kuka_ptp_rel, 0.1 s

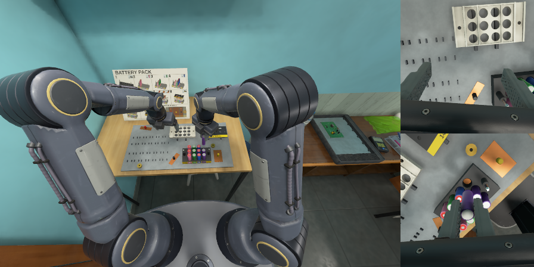R joints -47 44 -30 97 3 51 66, 449 -33 156, 0 0 -100, -70 -71 0, 17. L joints -17 34 -12 101 -16 37 9, 511 149 148, 19 -9 -98, -16 -99 6, 94. Torso joints 538. Base. Camera 46 -2 742, 59 -2 -81, -3 -100 0

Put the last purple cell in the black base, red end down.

R: GRIP(0.0)
L: PTP_REL {A1 1.88, A2 1.07, A3 2.43, A4 -1.98, A5 -1.57, A6 1.78, A7 -7.57}
